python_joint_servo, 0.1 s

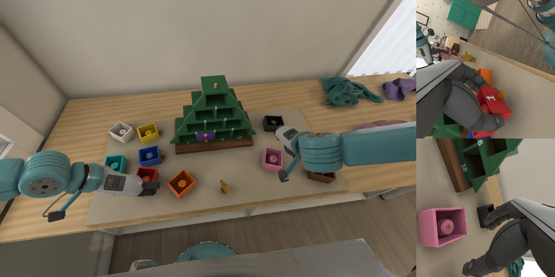R joints 95 63 -120 138 18 -84 70, 421 -306 855, 10 -47 -88, 98 20 0, 76, tips 15 1 125, 21 92 125, 5 92 126. L joints 96 67 -121 132 77 -25 -49, 350 167 830, 34 -8 -94, 23 97 0, 52, tips 15 -14 125, 21 -81 125, 4 -82 125. Torso joints 266. Base. Camera 157 -8 1312, 59 -7 -81, -12 -99 0
right.servo_j([1.664, 1.106, -2.090, 2.417, 0.312, -1.460, 1.220])
right.gripper.move(0.076)
right.move_thumb(0.015, 0.001, 0.125)
right.move_index(0.021, 0.092, 0.125)
right.move_middle(0.005, 0.092, 0.126)
left.servo_j([1.672, 1.173, -2.115, 2.305, 1.351, -0.444, -0.860])
left.gripper.move(0.052)
left.move_thumb(0.015, -0.014, 0.125)
left.move_index(0.021, -0.081, 0.125)
left.move_middle(0.004, -0.082, 0.125)
torso.move(0.266)
base.move(0.000, 0.000, 0.000)

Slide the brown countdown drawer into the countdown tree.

right.servo_j([1.628, 1.159, -2.063, 2.433, 0.400, -1.663, 1.428])
right.gripper.move(0.077)
right.move_index(0.021, 0.093, 0.125)
left.servo_j([1.706, 1.052, -1.999, 2.358, 1.204, -0.539, -0.508])
left.gripper.move(0.038)
left.move_thumb(0.016, -0.026, 0.123)
left.move_index(0.021, -0.073, 0.125)
left.move_middle(0.004, -0.077, 0.125)
